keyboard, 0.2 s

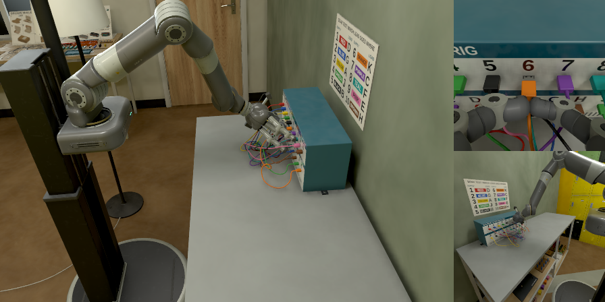R 195 739 1250, 84 54 2, 0 3 -100, 0, tips 0 -11 159, 30 110 168, 0 9 161, -30 110 168. Base. Camera 893, -3 55 83, 100 5 0

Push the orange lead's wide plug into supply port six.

> d2
